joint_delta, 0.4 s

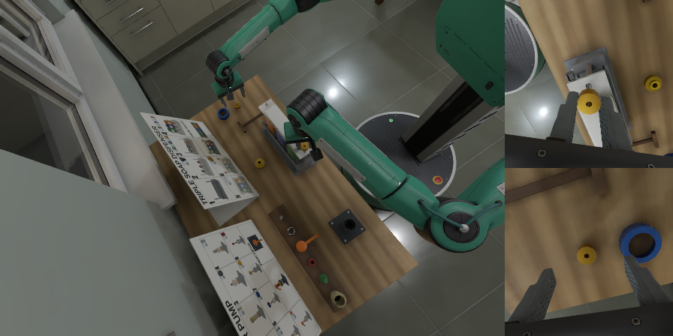R joints 62 41 -64 60 -111 85 -77, 718 -421 63, 0 1 -100, 100 3 0, 76. L joints 78 10 -77 84 -103 100 140, 598 -41 221, 0 0 -100, 93 -37 0, 24. Torso joints 691. Camera 760 226 958, 2 -35 -94, -90 41 -17

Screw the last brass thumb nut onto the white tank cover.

L485502490500486483498476
